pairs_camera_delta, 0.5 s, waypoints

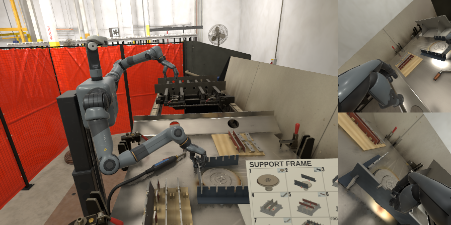R 157 278 991, 10 98 18, 99 -10 -3, 0, tips 17 37 123, 24 54 124, 6 54 124, -14 43 57. L 10 -252 1385, 5 94 33, -97 -2 23, 45, tips 17 -16 123, 26 -78 125, 6 -77 125, -15 -78 121. Base. Camera 714, -5 -94 -34

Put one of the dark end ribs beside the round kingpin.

R: position x=-1 y=-2 z=-3 rotation rx=+0.0 ry=+0.5 rz=+0.2 thumb thumb_x=+4 thumb_y=+27 thumb_z=-13 index index_x=-1 index_y=-13 index_z=-6 middle middle_x=+0 middle_y=-14 middle_z=-8 ring ring_x=+0 ring_y=+0 ring_z=+0 | L: position x=-1 y=+0 z=+0 rotation rx=+0.0 ry=+0.0 rz=-0.1 thumb thumb_x=+0 thumb_y=+0 thumb_z=+0 index index_x=+0 index_y=-1 index_z=+0 middle middle_x=+0 middle_y=+0 middle_z=+0 ring ring_x=+0 ring_y=+0 ring_z=+0 | base forward=+0 left=+0 turn_left=+0.0
